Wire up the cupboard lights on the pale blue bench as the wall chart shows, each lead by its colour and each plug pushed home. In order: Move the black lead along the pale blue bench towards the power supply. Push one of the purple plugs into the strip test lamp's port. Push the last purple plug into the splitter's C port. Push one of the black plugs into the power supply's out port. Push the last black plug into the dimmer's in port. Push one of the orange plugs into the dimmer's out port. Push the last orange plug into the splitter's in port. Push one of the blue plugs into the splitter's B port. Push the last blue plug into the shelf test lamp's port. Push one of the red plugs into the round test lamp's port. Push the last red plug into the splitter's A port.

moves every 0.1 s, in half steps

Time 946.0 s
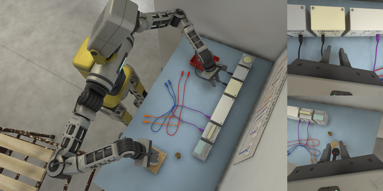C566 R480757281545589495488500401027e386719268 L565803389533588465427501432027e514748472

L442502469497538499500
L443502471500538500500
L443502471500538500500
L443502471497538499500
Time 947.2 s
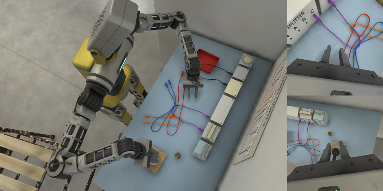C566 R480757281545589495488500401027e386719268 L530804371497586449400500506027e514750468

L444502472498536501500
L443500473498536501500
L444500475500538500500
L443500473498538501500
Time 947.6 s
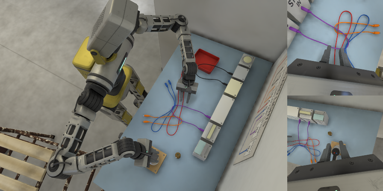C566 R480757281545589495488500401027e386719268 L516804364481585451407500536027e516751462

L443502473498538501500
L444502475498538501500
L445500477498538501500
L443500478498538501500
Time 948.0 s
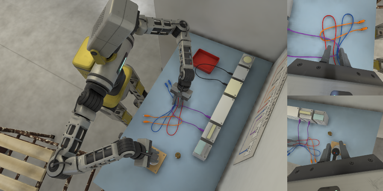C566 R480757281545589495488500401027e386719268 L504804359468584457421500561027e517753454

L442502476499538503500
L444502475499536503500
L445500477500536500500
L445500477500538500500
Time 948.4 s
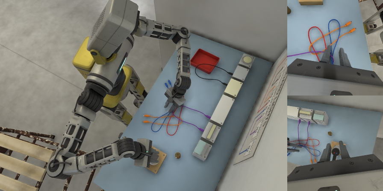C566 R480757281545589495488500401027e386719268 L493805354457584466438500578027e517755444

L445500477498538501500
L445502477499538503500
L446500479499538503500
L446500479499536503500
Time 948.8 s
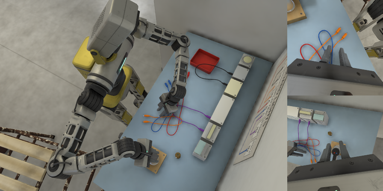C566 R480757281545589495488500401027e386719268 L480805349448583481466500594027e516756431

L447500478498536501500
L447502478500538500500
L447504478501538502500
L448506479501536502500
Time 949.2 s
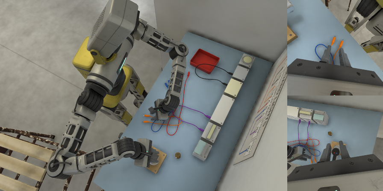C566 R480757281545589495488500401027e386719268 L469805344444583496493500600027e512756417

L459512485498528501500
L472516488498518501500
L487514494
L495504499500502500500
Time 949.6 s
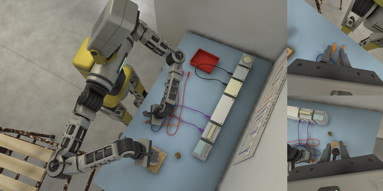C566 R480757281545589495488500401027e386719268 L462808342443582504508500600027e508757410

L500500500
hold
L502504499
L497516499
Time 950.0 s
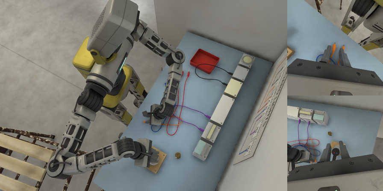C566 R480757281545589495488500401027e386719268 L462808342443582504508500600027e508757410

L491530501501498502497
L488540500501496502500
L490546499500496500500
L491540501
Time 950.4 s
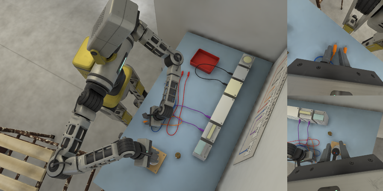C566 R480757281545589495488500401027e386719268 L460816342442582503506500600024e505760410

L496528500500498500500
hold
L500504500
L500500500500500500497
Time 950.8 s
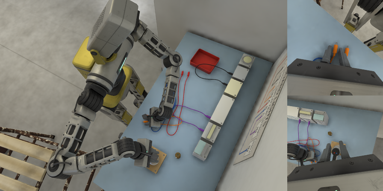C566 R480757281545589495488500401027e386719268 L459820342442582503505500600024e504762410

hold
L500500500500500500479
hold
hold
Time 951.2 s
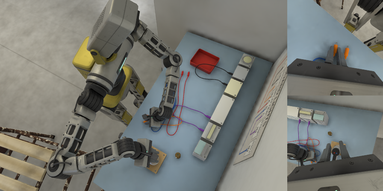C566 R480757281545589495488500401027e386719268 L459820342442582503505500600011e504762410

hold
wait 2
L506486499500498500500
L515468498500494500500
L529444494500484500500
